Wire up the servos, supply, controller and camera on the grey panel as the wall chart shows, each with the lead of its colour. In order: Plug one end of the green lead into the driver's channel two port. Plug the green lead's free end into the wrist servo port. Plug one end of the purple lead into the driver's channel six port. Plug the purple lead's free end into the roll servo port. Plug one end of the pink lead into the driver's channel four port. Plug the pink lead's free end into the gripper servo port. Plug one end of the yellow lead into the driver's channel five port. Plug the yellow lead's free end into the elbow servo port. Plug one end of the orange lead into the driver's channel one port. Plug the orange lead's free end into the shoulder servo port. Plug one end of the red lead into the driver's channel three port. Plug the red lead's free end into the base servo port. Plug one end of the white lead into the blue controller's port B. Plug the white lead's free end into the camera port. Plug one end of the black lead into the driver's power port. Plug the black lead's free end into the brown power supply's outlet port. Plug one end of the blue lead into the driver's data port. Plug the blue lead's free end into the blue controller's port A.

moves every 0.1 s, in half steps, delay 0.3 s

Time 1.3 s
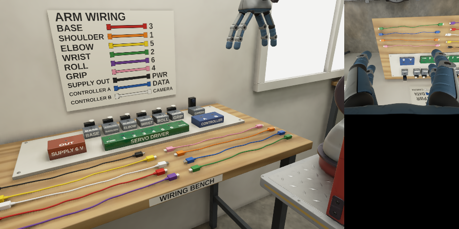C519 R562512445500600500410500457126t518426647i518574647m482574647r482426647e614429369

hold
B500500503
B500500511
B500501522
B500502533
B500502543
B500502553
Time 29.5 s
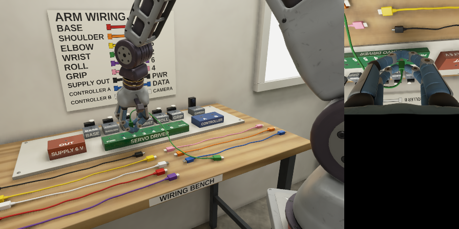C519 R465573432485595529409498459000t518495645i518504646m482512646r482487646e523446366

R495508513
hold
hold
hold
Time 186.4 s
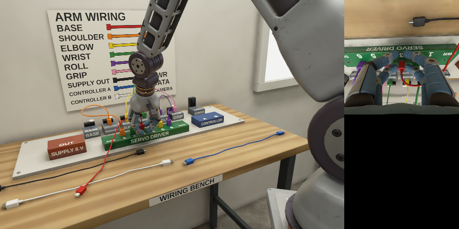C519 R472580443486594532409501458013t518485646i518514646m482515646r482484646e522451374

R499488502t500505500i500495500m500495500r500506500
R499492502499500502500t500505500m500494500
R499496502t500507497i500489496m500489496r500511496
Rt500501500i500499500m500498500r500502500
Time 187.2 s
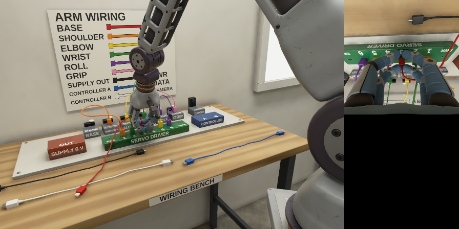C519 R472577443485594531409500458001t518491645i518507645m482510646r482490646e524450374

R501518498r500498501
R501522498r500497501
R501520498
R501524498m500501501
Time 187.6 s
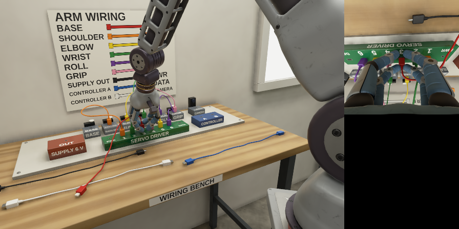C519 R472578443485594532409500458007t518488647i518511647m482511646r482490646e524450374

R501528498r500497502
R500500500500500500500r500497503
R501500498496500498500
Rm500501502r500497503
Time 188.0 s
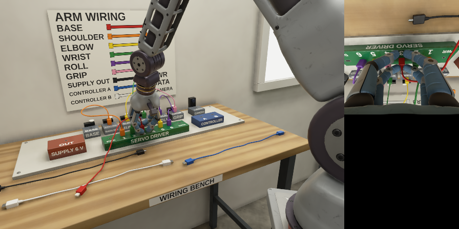C519 R472579444484593532409500458007t518488647i518511647m482511646r482489645e523451374

Rm500499500r500499501
R500500500500500500500m500499500r500501500
hold
R500502500r500502499
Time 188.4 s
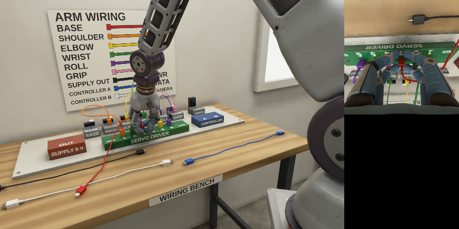C519 R472579443485594532409500458007t518488647i518511647m482512647r482486648e523451374

R501502498498500499500i500501500
R509498484r500502498
R517492468t500499500i500501500m500500499
R523486449498500499500t500497500i500503500m500502499r500499498
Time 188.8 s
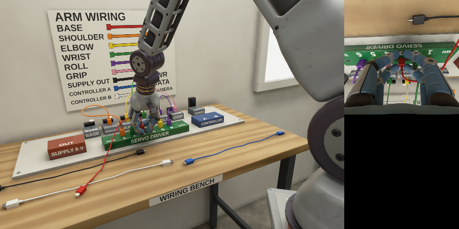C519 R471579443485594532409500458007t518488647i518511647m482512647r482486648e523450374

R525480438496502500500t500499500i500501500m500501500r500499500
R516470433485506499500t500496500i500504500m500504500r500496500
R502462437472510496500t500499500i500502500m500502500r500498501
R485462444466512495500t500495500i500505500m500505500r500495500
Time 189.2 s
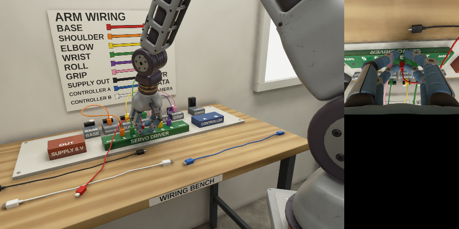C519 R474578437485594531409500458009t518487647i518512647m482512646r482488646e525447371

R476464453463514496500t500499500i500501500m500502500r500498500
R469472456461514497500t500496500i500504500m500504500r500496500
R467476457461514497500t500499500i500501500m500501500r500499500
R461484456461514497500t500496500i500505500m500504500r500496500
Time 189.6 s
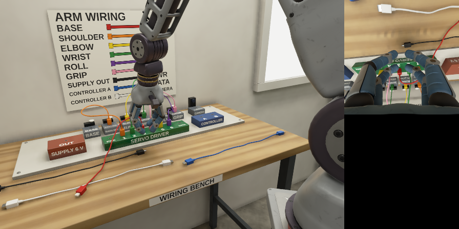C519 R476571424488598517407495464015t518484647i518516647m482516646r482484647e529443364

R460486457461514497500t500496500i500505500m500504500r500496500
R457492458461514497500i500504500m500504500r500496500
R457494458463514496500t500499500i500501500m500501500r500499500
R455496457463516496500t500499500i500501500m500502500r500498500
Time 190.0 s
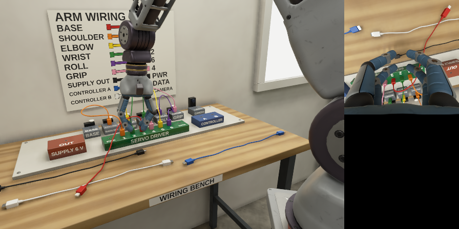C519 R469566414492599492403490476022t518481647i518519647m482519646r482481646e527445366

R457496458463516496500m500501500r500499500
R457500458462514498500
R457504458462514498500
R460506457462514498500
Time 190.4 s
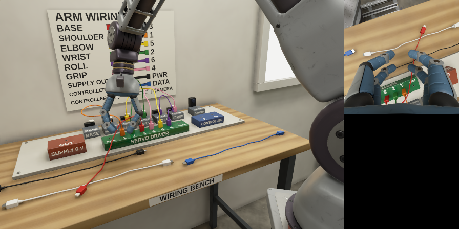C519 R460564404492594467401488489028t518478647i518522647m482522647r482478647e520450370

R460510457462514498500
R460516457462514498500
R461522458463516496500
R467528461463514496500
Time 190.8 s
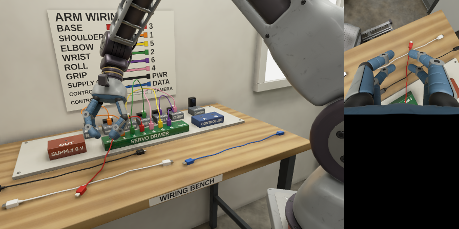C519 R451564395490583445401490503030t518477647i518523647m482523647r482477647e513457376

R470534463465514497500
R476538469471512498500
R485538473478510499500
R492534482485506499500
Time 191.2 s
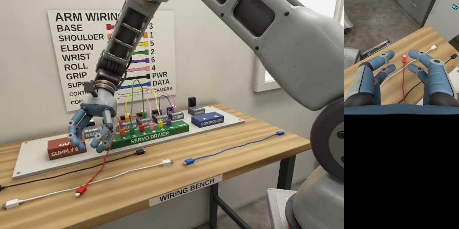C519 R443568386485566427401495515030t518477647i518523647m482523647r482477647e506466381

R495526488489504499500
R497514494
R499506497497502501500
hold
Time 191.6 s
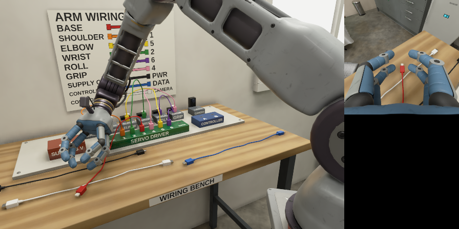C519 R440575380481553418403500522030t518477647i518523647m482523647r482477647e501475385

hold
hold
R500508500t500501500i500498500m500499500r500501500
R500518500t500506498i500492498m500492498r500508498
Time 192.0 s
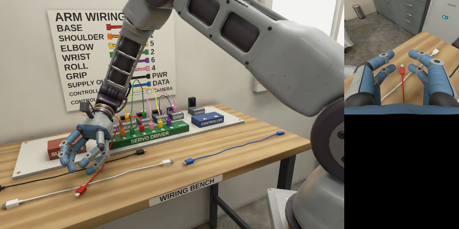C519 R439577379480551416403501524030t518477647i518523647m482523647r482477647e500477386

R498526499t500502500i500499500m500499500r500501500
R498530499t500504499i500494498m500494498r500506498
R499532497t500498501i500503501m500502501r500498501
R501530498502500501500i500502501m500502501r500498501
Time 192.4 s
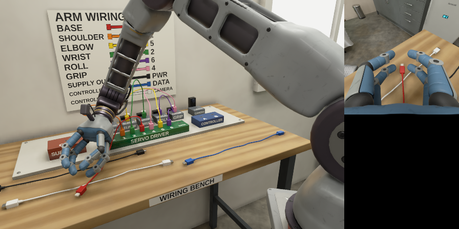C519 R439580379480551416403501524023t518480646i518519646m482519646r482481646e500478386

R501526498i500503501
R500522500
R500518500
R500512500
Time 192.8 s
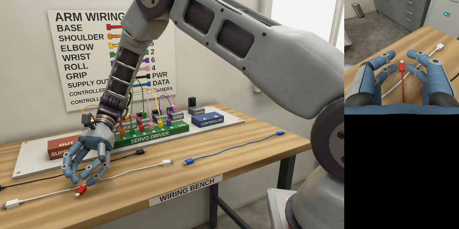C519 R439586378480551417403500524025t518480647i518520647m482520646r482480646e498481388

R500506500
hold
Rt500502500i500498500m500498500r500502500
Rt500505500i500495500m500495500r500505500
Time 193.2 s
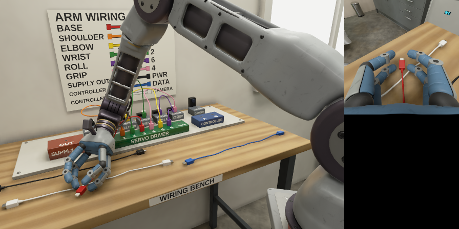C519 R439589378480551417403500524026t518479647i518521647m482521647r482479647e497484389

Rt500505500
Rt500505500i500495500m500494500r500505500
Rt500505500i500495500m500494500r500505500
Rt500505500i500495500m500494500r500505500
Rt500505500i500495500m500494499r500505500
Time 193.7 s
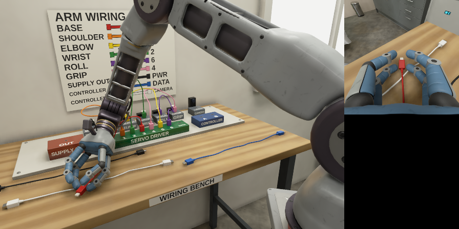C519 R439589378480552417403500524017t518484647i518517647m482518647r482483647e497484389

Rt500505500i500495500m500499499r500500499
Rt500505500i500495500m500499499r500500499
Rt500505500i500495500
Rt500505500i500495500
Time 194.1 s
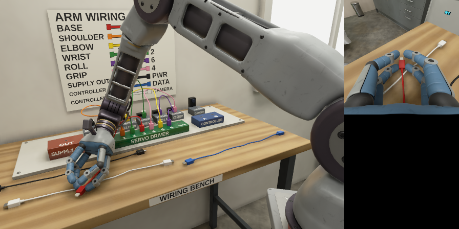C519 R439589378480552417403500524005t518490647i518511647m482515648r482486648e497484389

Rt500505500i500494500
Rt500506499i500493499
Rt500503498i500496498m500497499r500502499
Rt500511494i500484492m500485494r500514495
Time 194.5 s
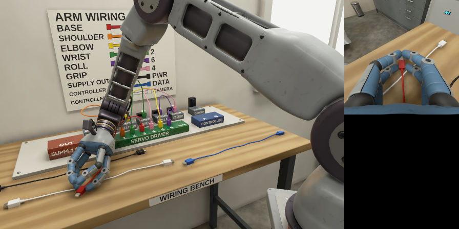C519 R439589378480552417403500524000t518495648i518508648m482516647r482485647e497484389

Rt500521488i500470481m500470485r500528486
Rt500530481i500458469m500459474r500540475
Rt500531479i500457466m500457471r500541472
hold
R500498500
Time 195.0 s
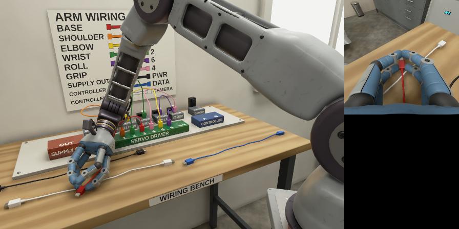C519 R439589378480552417403500524000t518496647i518506647m482514647r482487646e497484389

R502482505504498500500
R504464509512494500500
R505446516520492502500
R502434522526490503500
R500422530530488503500
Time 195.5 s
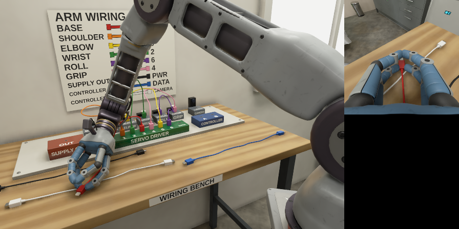C519 R439588379480552417403500523000t518498646i518506647m482513646r482488646e497483388

R497416535532486504500
R495416538535486503500
R492418539537486504500
R490422538538486505500
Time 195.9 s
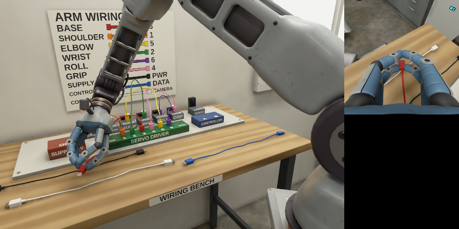C519 R440575383485566426401495516000t518498646i518506647m482513646r482488646e502471382

R491424541537486504500
R489426542537486504500
R488430543537484504500
R488432543537484504500
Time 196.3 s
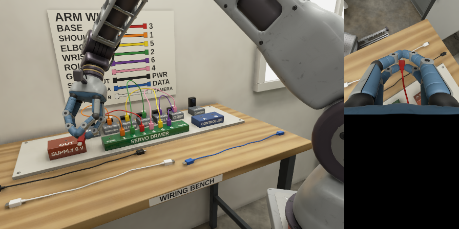C519 R439559392489582444401489504000t518498646i518506647m482513646r482488646e508459374

R487436548537486504500
R486442550537486504500
R485448553537486504500
R483454557537486504500
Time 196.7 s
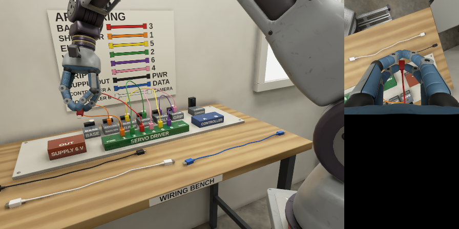C519 R436544402491594466401487490000t518498646i518507647m482513646r482488646e512453368

R481462560537486504500
R477476567537486504500
R472490576538486505500
R464504583537486504500
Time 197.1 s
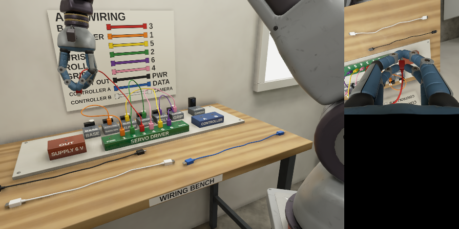C519 R433533414490599490404488476000t518498646i518506647m482513646r482488646e514451364

R453516586534488505500
R440530584528490504500
R434540575521492503500
R432560561512496502500
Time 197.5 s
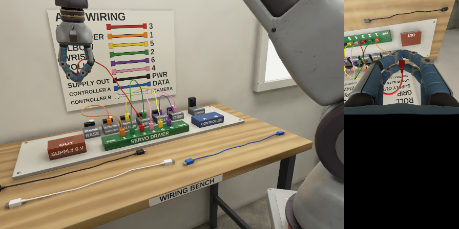C519 R427530430487598515407493464000t518498646i518507647m482513646r482488646e511453365

R439578549508498502500
R458598531
R477608517
R493612508
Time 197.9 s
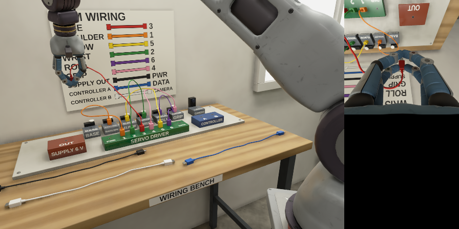C519 R414538446484595528409498458000t518498646i518507647m482513646r482488646e500465373

R502612505
R516602509
R528584515
R543550521
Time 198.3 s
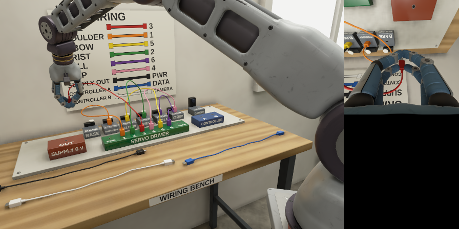C519 R408559451484594530410498457000t518498646i518507647m482513646r482488646e493477378

R549522522
R544500520
R531498515
hold
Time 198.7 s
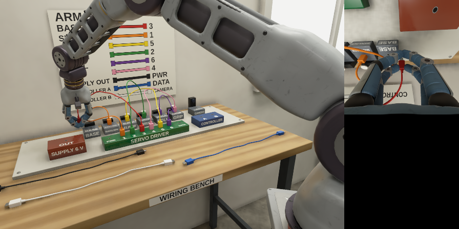C519 R414576453484594530410498457000t518498646i518507647m482513646r482488646e493480381

R505500503
hold
hold
hold
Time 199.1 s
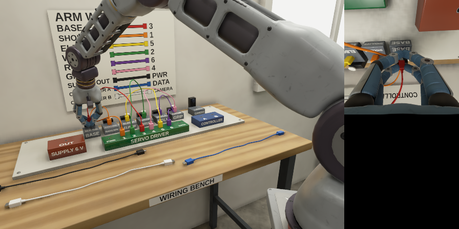C519 R421576457483594530410498457000t518498646i518507647m482513646r482488646e497477383

R501502498
R502504496501502498500
R502508496
R499510497501502498500
R500512500
R500512500
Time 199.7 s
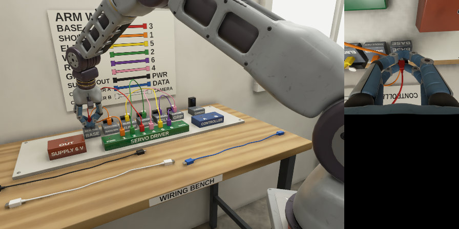C519 R421577456484594530409498458000t518498646i518507647m482513646r482488646e497477382

R502512501
R500510500
R500510500490500497500
R501510498480500491500
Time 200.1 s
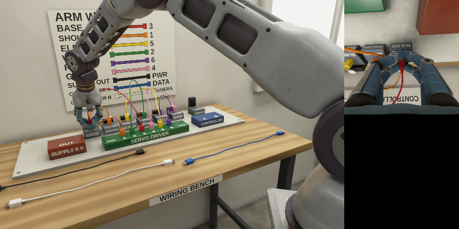C519 R421579456485594531409499459000t518498646i518507647m482513646r482488646e496478382

R502510496473500487500
R502514492471500486500m500459472
R503518495477500487500
R502518496488500493500
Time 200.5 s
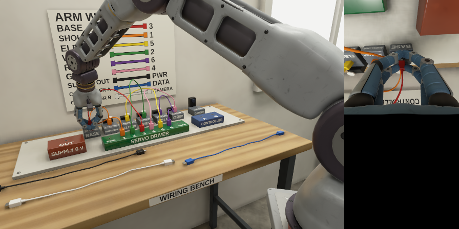C519 R421580456487596525409499459000t518498646i518507647m482513646r482488646e495480384

R501516498
R501520498
R501524498
R502528496r500540473
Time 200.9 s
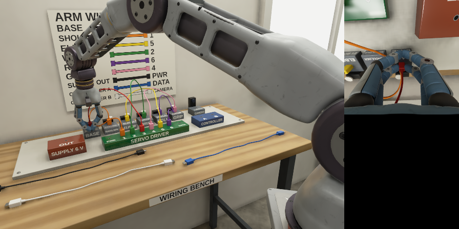C519 R421581455494599512409499459000t518498646i518507647m482513646r482488646e493488388

R502528496m500459473
R500502500500500500500r500540474
R501500498498500499500
R501504498496500498500
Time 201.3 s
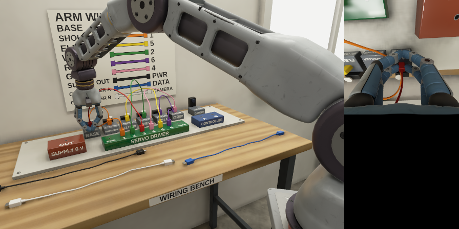C519 R421581455493599512409499459000t518498646i518507647m482512645r482488645e493488388

R500504500r500541473
hold
hold
R500500500500500500500
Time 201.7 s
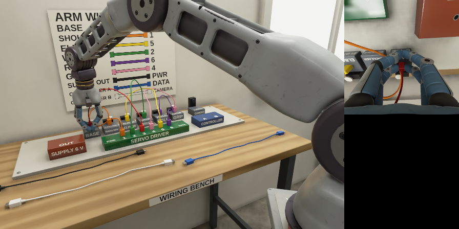C519 R421581455493599512409499459000t518498646i518507647m482512646r482487645e493488388

hold
hold
hold
hold
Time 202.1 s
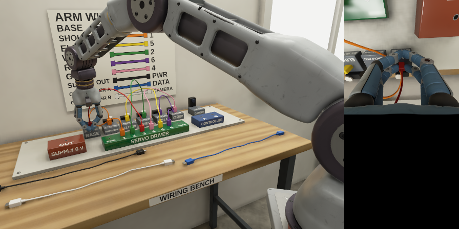C519 R421581455493599512409499459000t518498646i518507647m482512646r482487645e493488388

Rt500526482i500461471m500462476r500538477
Rt500510492i500479486m500478489r500522489
Rt500491499i500502497m500498499r500502499
Rt500485501i500512500m500506501r500494501
Rt500487501m500506501r500494501
Rm500506501r500494501
Rm500503500r500497500
Ri500502500m500501500r500499500
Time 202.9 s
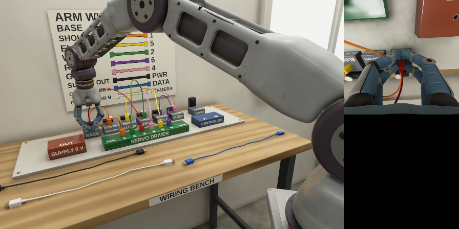C519 R421581455493599512409499459002t518490645i518508645m482514646r482485646e493488388

R505500491498500499500t500499500i500502500
R513502475
R503500461498500499500
R476498453
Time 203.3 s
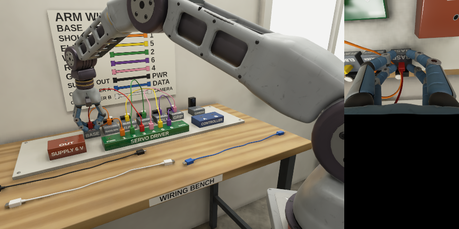C519 R421581455493599512409499459020t518482646i518518647m482519647r482480647e493488388

R454482459
R448448469
R460418481
R481398494
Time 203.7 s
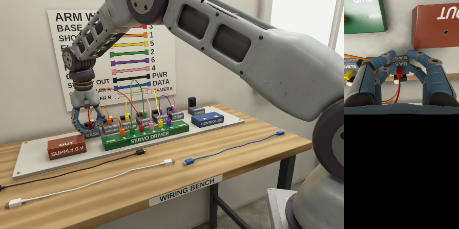C519 R421581448494599511409499459022t518481646i518519647m482519647r482480647e493485385

R495390502
R499386502
R503390499499498497500t500499500m500501500
R512390495497494494500
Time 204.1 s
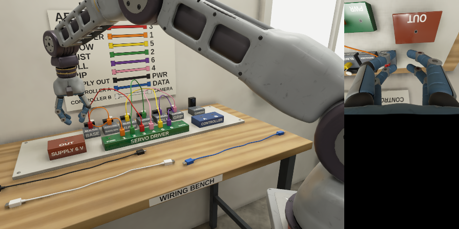C519 R413566444494599511409499459022t518481646i518519647m482519647r482481647e491484381

R525404488495486488500t500499500i500501500r500499500
R540426481493478480500t500499500m500501500
R549452477491474475500t500498500i500502500m500501500r500498500
R550478475490474472500t500499500m500501500
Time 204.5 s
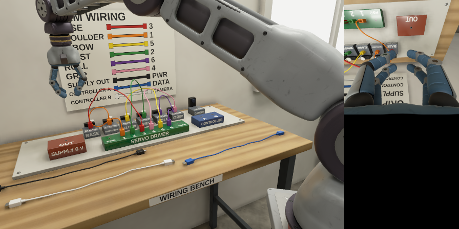C519 R413543444496599510409500458023t518480646i518519647m482520647r482481647e492481380

R553492474489474471500t500499500i500502500m500502500r500498500
R552500472489472471500t500499500
R552502472490472472500
R553504470490474472500
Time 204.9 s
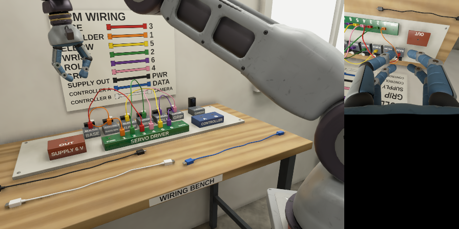C519 R423531439510599505419511443026t518479646i518521647m482521647r482479647e492480380

R553508470490474472500t500499500i500501500m500501500r500499500
R553510470490474472500
R552512467489474474500
R552514467489472474500
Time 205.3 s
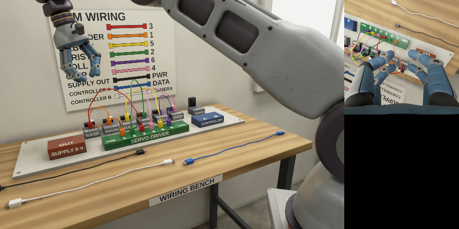C519 R435531433529596502435521427028t518478646i518522647m482522647r482478647e493476377

R552516467490472472500
R551518466490474472500
R551524466490474472500
R551524466489474474500
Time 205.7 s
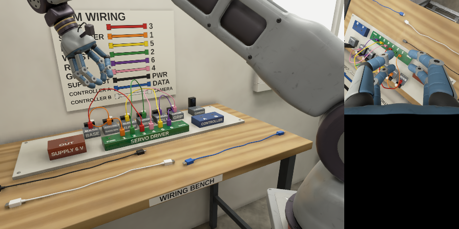C519 R446534426546589502455526414030t518477646i518523647m482523647r482477647e496470372

R548530467489474474500
R548532467489474474500
R546538466490472472500
R545542468490472472500
